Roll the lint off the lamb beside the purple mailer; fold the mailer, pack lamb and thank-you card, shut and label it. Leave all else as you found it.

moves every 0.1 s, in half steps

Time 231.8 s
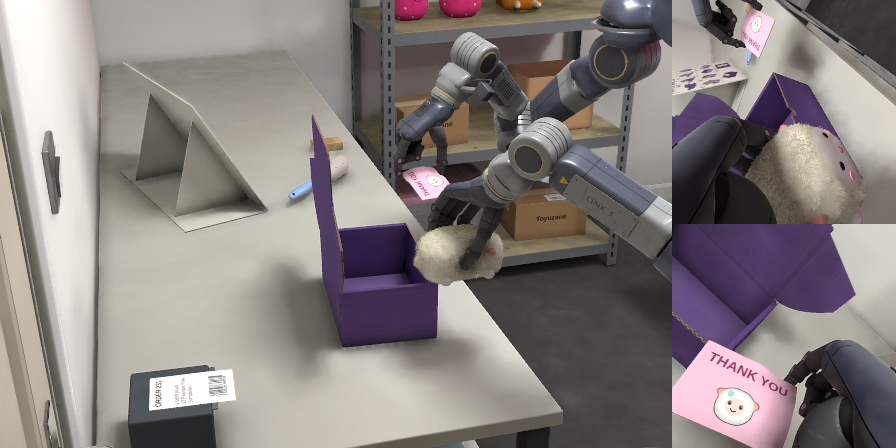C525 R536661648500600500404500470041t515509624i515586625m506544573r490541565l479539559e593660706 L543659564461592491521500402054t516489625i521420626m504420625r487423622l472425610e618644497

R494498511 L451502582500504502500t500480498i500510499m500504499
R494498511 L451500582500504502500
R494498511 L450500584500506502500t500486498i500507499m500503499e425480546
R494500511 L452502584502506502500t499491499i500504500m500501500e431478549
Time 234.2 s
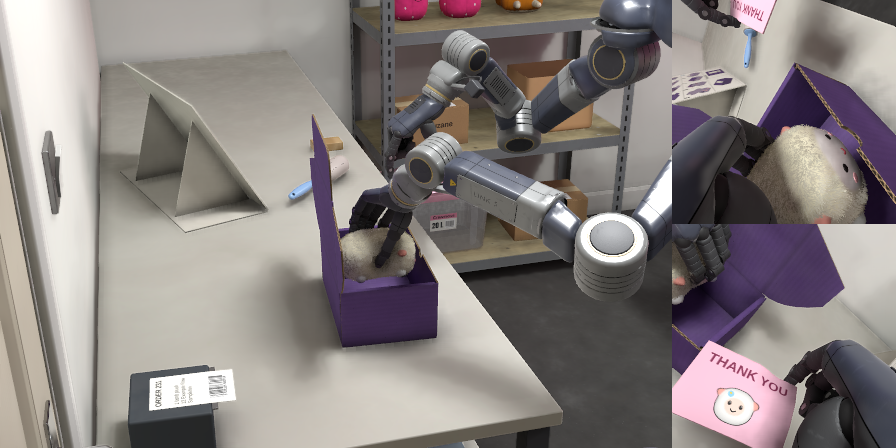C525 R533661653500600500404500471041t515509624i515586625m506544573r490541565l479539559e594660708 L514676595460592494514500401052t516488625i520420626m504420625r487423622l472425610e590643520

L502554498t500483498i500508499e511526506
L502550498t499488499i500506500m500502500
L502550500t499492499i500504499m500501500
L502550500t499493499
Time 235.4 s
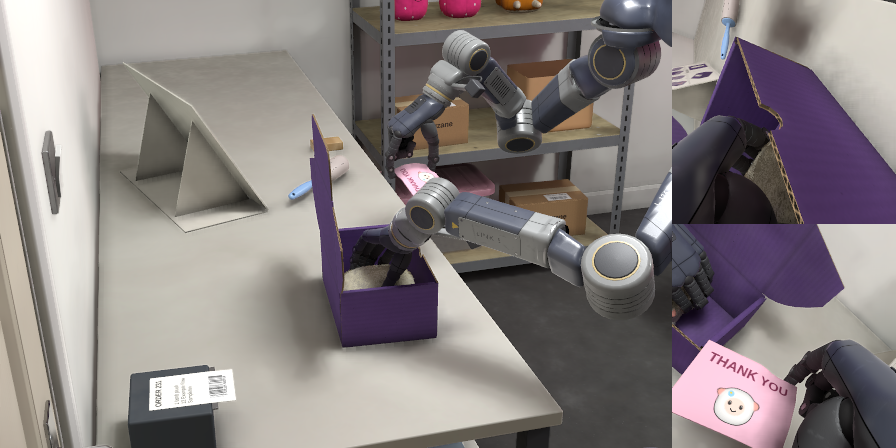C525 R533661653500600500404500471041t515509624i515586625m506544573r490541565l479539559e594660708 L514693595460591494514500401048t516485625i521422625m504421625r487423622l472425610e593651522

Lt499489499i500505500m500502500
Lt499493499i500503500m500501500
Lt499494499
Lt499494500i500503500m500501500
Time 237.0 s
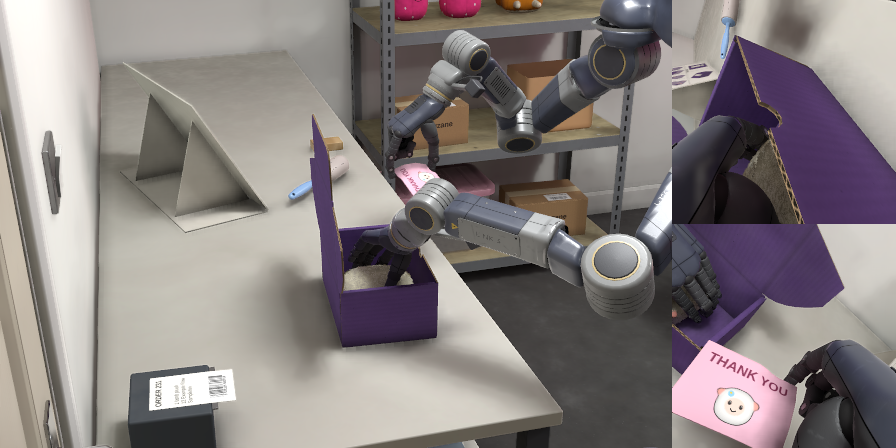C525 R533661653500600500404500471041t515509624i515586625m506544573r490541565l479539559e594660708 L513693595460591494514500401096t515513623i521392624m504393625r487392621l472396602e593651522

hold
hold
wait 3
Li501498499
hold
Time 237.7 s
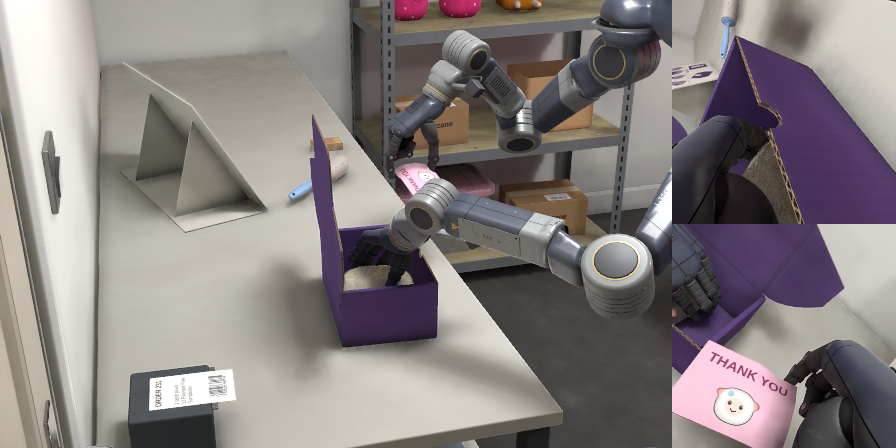C525 R533661653500600500404500471041t515509624i515586625m506544573r490541565l479539559e594660708 L513693595460591494514500401096t515512623i521396625m504393625r487392621l472396602e593651522

Li501497499
hold
Li500495498
Li500499499
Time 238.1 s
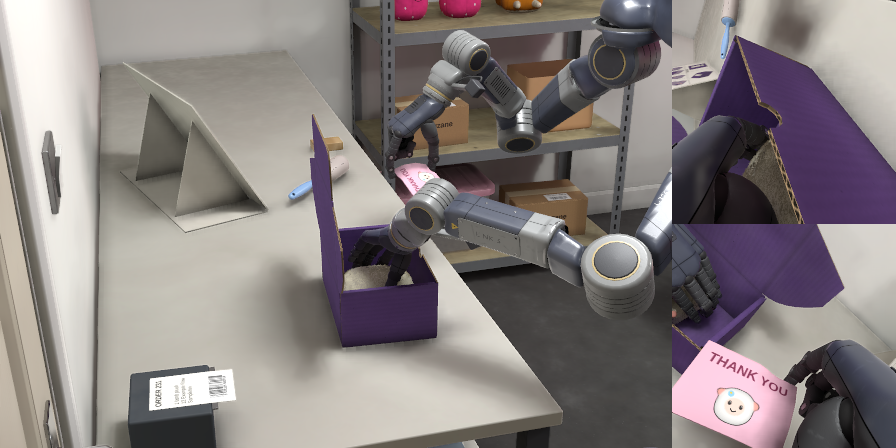C525 R533661653500600500404500471041t515509624i515586625m506544573r490541565l479539559e594660708 L513693595460591494514500401096t515512623i522393624m504393625r487392621l472396602e593651522

hold
hold
Li500498499
Li500497499
Li500496498
Li500495498
hold
hold
Li500495498
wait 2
Li500498499
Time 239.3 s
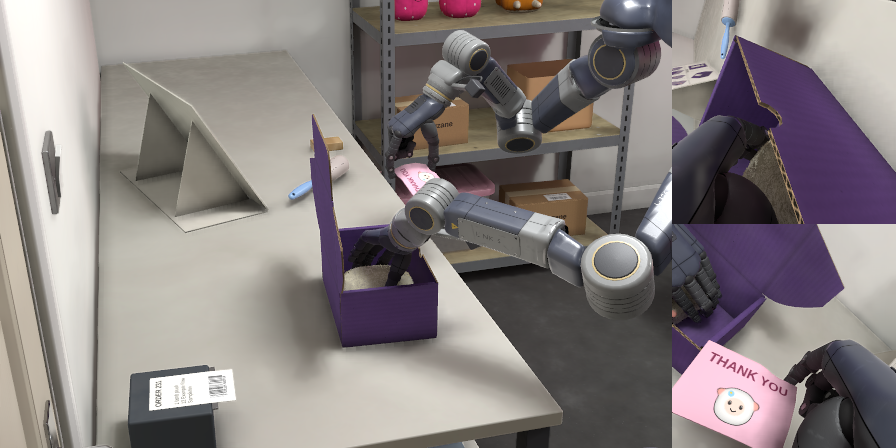C525 R533661653500600500404500471041t515509624i515586625m506544573r490541565l479539559e594660708 L513693595460591494514500401096t515512623i521394624m504393625r487392621l472396602e593651522

Li500499500
Li500501500
Li500499500
hold
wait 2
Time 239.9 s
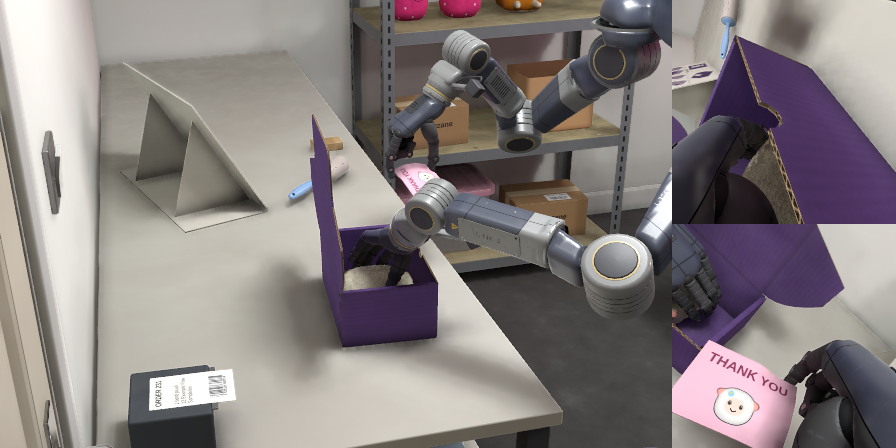C525 R533661653500600500404500471041t515509624i515586625m506544573r490541565l479539559e594660708 L513693595460591494514500401096t515512623i521394624m504393625r487392621l472396602e593651522

hold
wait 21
L502484500
L504460501
L504440497e487470488
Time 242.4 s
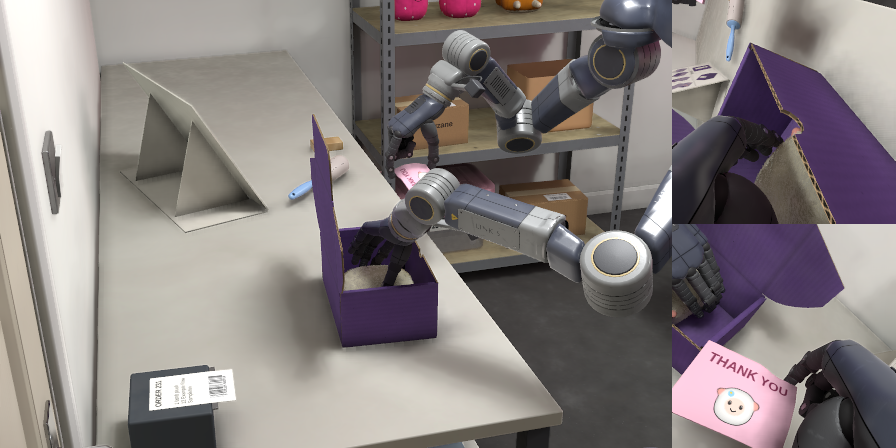C525 R533661653500600500404500471041t515509624i515586625m506544573r490541565l479539559e594660708 L514687595460591494514500401096t515512623i521394624m504393625r487392621l472396602e592650521

L507432493
L513426490
L519420480502498500500
L523426467506496503500
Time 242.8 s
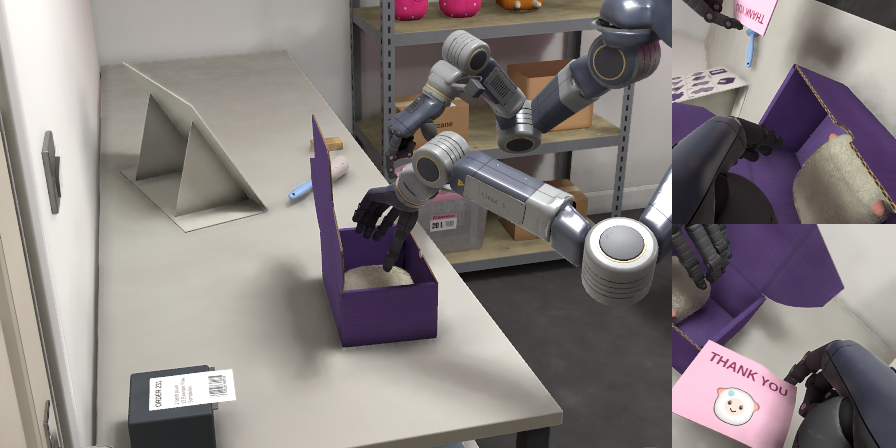C525 R533661653500600500404500471041t515509624i515586625m506544573r490541565l479539559e594660708 L516673592460591494515500401096t515512623i521394624m504393625r487392621l472396602e591643517

L528440455509494505500e532494460
L528456443515490508500e551512454
L527472433523486511500e573538455
L530482427527484512500e588554463
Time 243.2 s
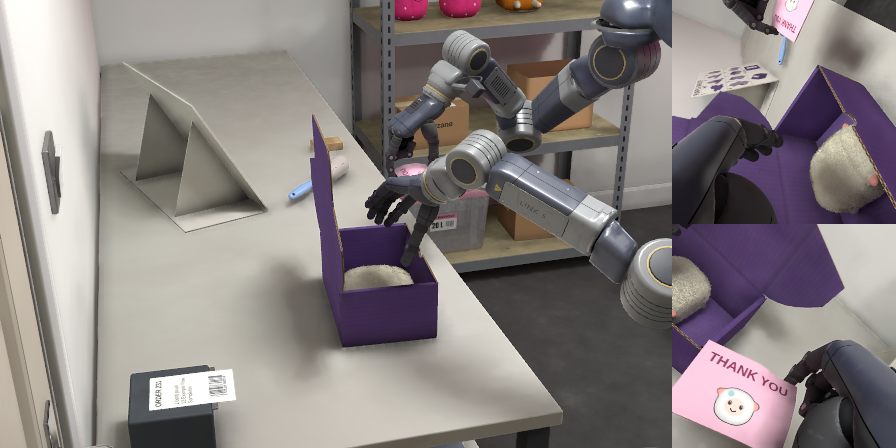C525 R533661653500600500404500470041t515509624i515586625m506544573r490541565l479539559e594660708 L522662579453588503523516404096t515512623i521394624m504393625r487392621l472396602e603646507

L530486423526484514500e592558476
L528486423526484514500e592558490
L528486425526484514500e589556502
L528488427526484514500e585554513
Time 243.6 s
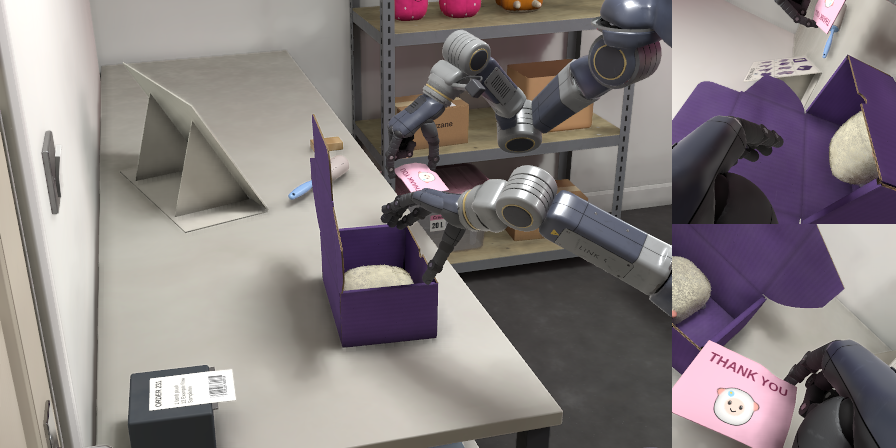C525 R533661652500600500404500471041t515509624i515586625m506544573r490541565l479539559e594660708 L528659562443581515532538413096t515512623i521394624m504393625r487392621l472396602e624659504

L528488427526484514500e579552525
L528488425526484514500e570548532
L528488425527484512500e562544537
L522490442519488509500e542530532
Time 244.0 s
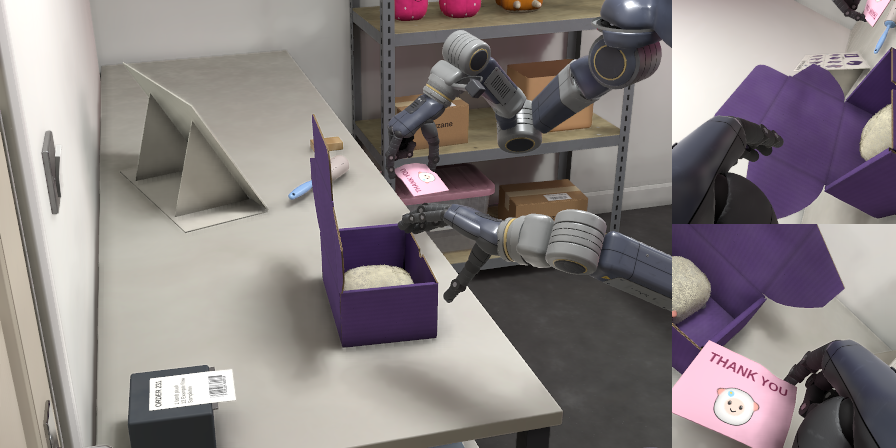C525 R533661652500600500404500471041t515509624i515586625m506544573r490541565l479539559e594660708 L533656546433570522537558427096t515512623i521394624m504393625r487392621l472396602e641671511

L511496475507494505500e516512514
hold
hold
hold
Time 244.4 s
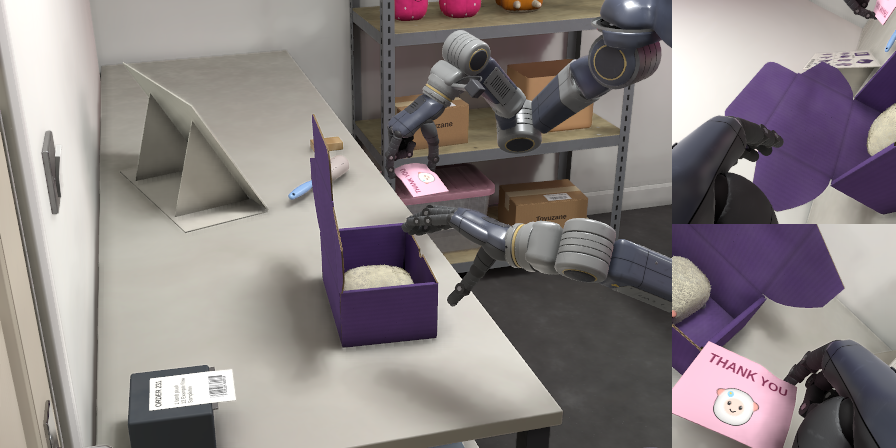C525 R533661652500600500404500471041t515509624i515586625m506544573r490541565l479539559e594660708 L534656544431569522537560429096t515512623i521394624m504393625r487392621l472396602e643673513

hold
R504498501
hold
L502500502
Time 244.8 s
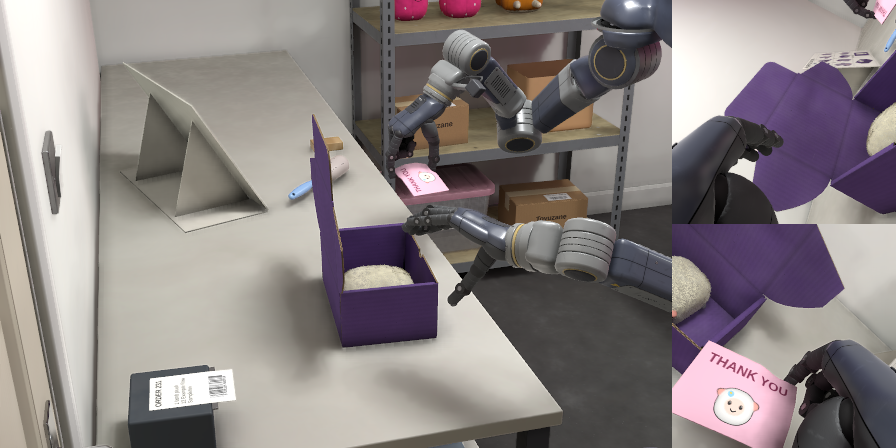C525 R533661652500600500404500471041t515509624i515586625m506544573r490541565l479539559e594660708 L534656544431569522537559429096t515512623i521394624m504393625r487392621l472396602e643672513

hold
hold
hold
R487502464500504500500
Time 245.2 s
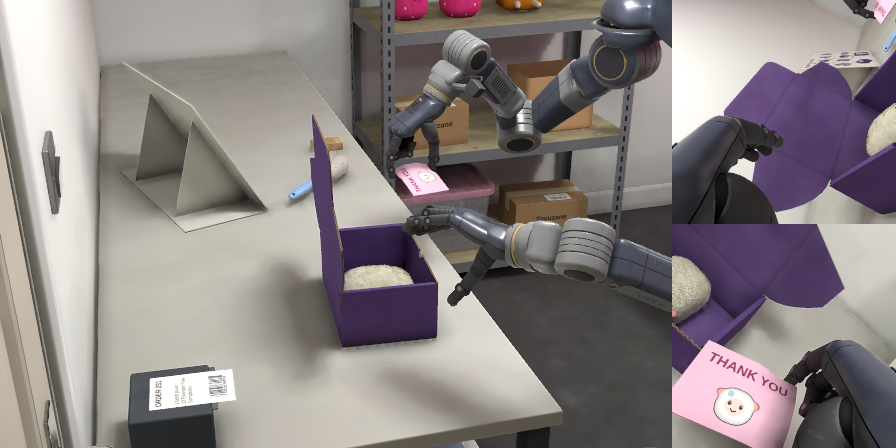C525 R533661652500600500404500471041t515509624i515586625m506544573r490541565l479539559e594660708 L534656545431569522537559429096t515512623i521394624m504393625r487392621l472396602e643673513

R472506426500506500500
R466508411500508500500 L502500498
R467506413500508502500i500498500m500500499e442476452
R469506415500508502500
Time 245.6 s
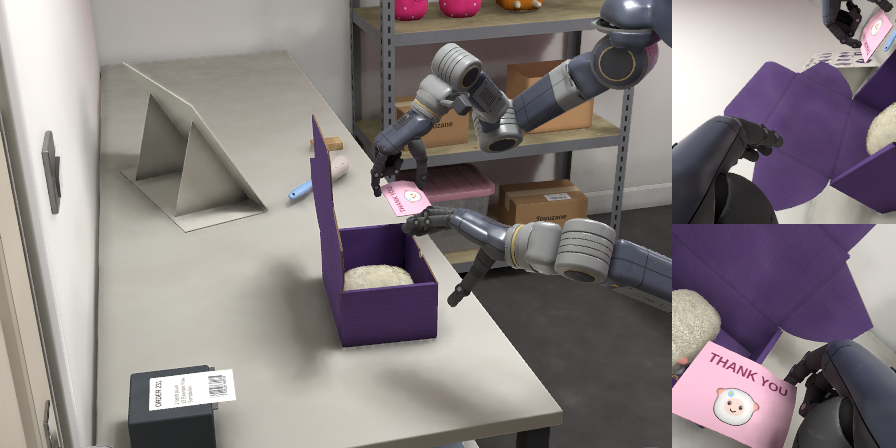C525 R525663632500600500403500477041t515509624i515586625m506544573r490541565l479539559e581656698 L534656544431569522537559429096t515512623i521394624m504393625r487392621l472396602e643673514

R469506415500508502500
R467506415500508502500
R467506415500508502500i500499500
R469506415500508500500e462474434
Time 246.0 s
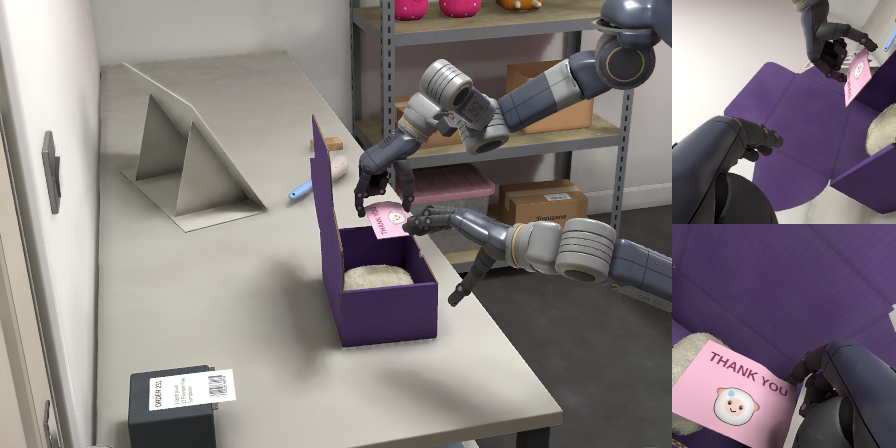C525 R517664613500600501402500483041t515509624i515586625m506544572r490541565l479539559e571651684 L534656545431569522537559429096t515512623i521394624m504393625r487392621l472396602e643673514

R470506421498508500500e468472437
R482502453m500500501
R498500488500502502500
hold
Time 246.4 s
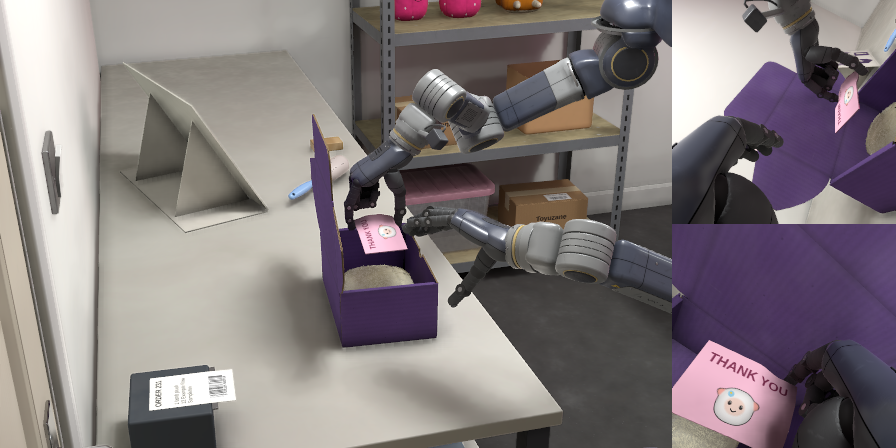C525 R514665604500600500401500486041t515509624i515586625m506544573r490541565l479539559e566647675 L534656544431569522537560429096t515512623i521394624m504393625r487392621l472396602e643672514

hold
hold
hold
hold
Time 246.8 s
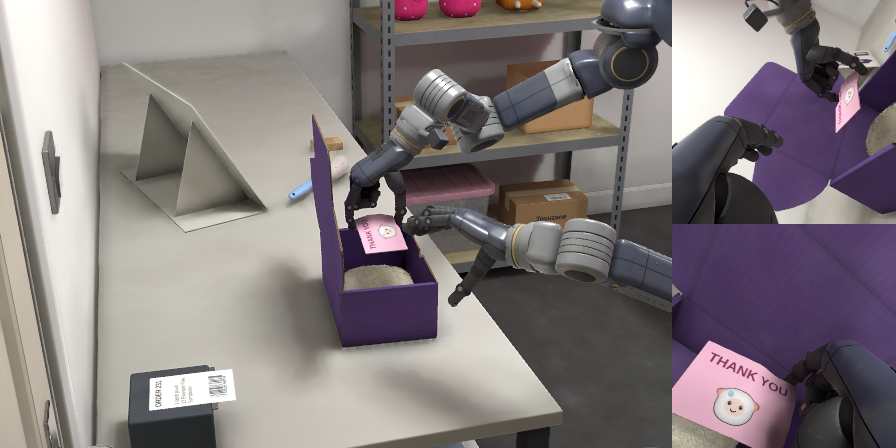C525 R514665604500600500401500486041t515509624i515586625m506544573r490541565l479539559e566647675 L534656544431569522537560429096t515512623i521394624m504393625r487392621l472396602e643672514

R501498504
hold
hold
hold
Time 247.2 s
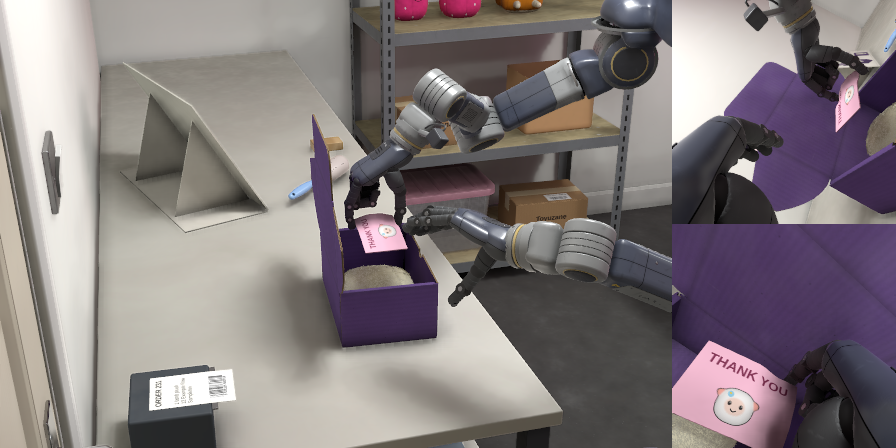C525 R514665605500600500401500486041t515509624i515586625m506544573r490541565l479539559e566647675 L534656545431569522537559429096t515512623i521394624m504393625r487392621l472396602e643672514

hold
hold
hold
hold
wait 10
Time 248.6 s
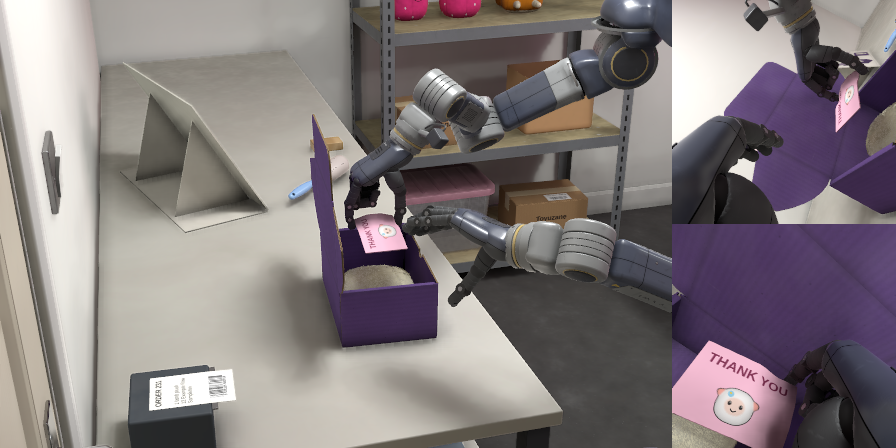C525 R514665605500600500401500486041t515509624i515586625m506544573r490541565l479539559e566647675 L534656544431569522537560429096t515512623i521394624m504393625r487392621l472396602e643672514

R500504502
R494532501
R490558501
R490560501
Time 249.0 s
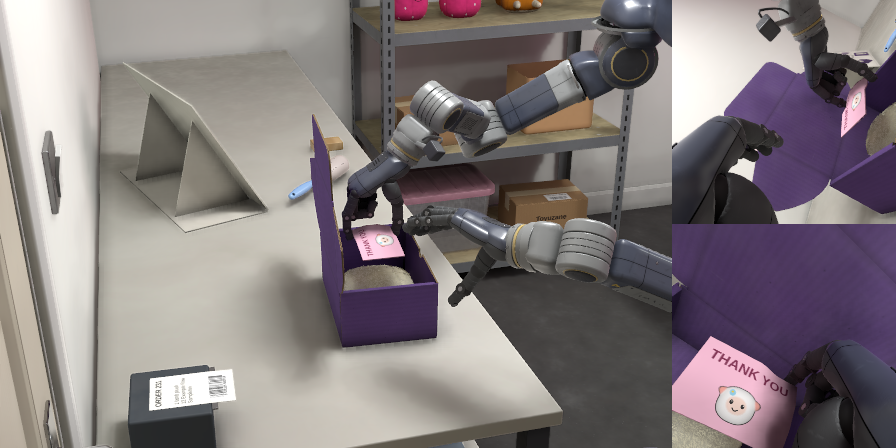C525 R512672605500600500401500486041t515509624i515586625m506544573r490541565l479539559e568651675 L534656544431569522537560429096t515512623i521394624m504393625r487392621l472396602e643672514

R494550499
R500542500
R502534502
R502518502
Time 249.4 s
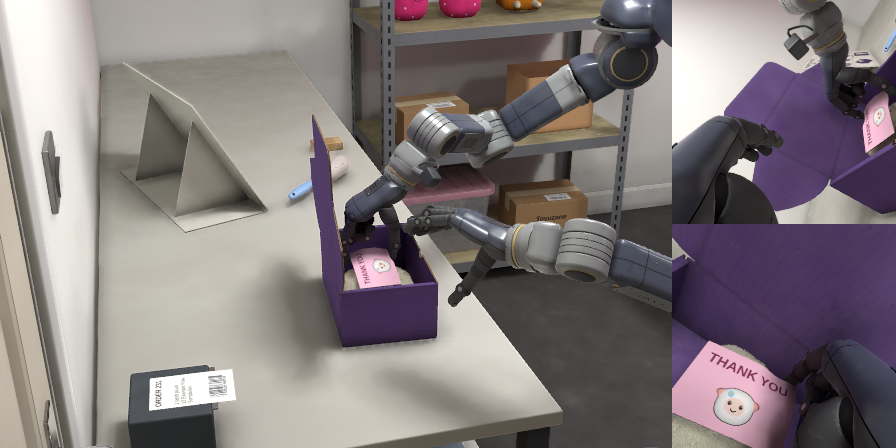C525 R511682604500600500401500486041t515509624i515586625m506544573r490541565l479539559e571655675 L534656544431569522537559429096t515512623i521394624m504393625r487392621l472396602e643672514

hold
hold
hold
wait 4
Rt500501500
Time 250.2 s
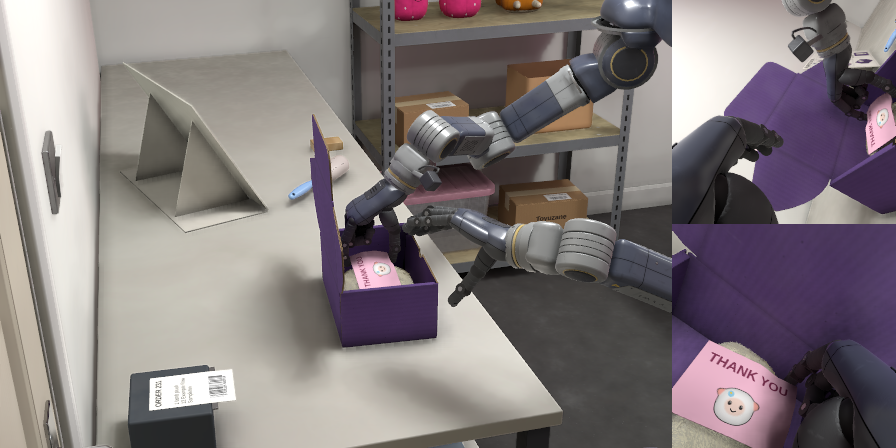C525 R511683604500600500401500486041t515509624i515586625m506544573r490541565l479539559e572656675 L534656545431569522537560429096t515512623i521394624m504393625r487392621l472396602e643672514

Ri500499500
Rt500499500i500501500
Rt500498500i500502500
Rt500497500i500503500
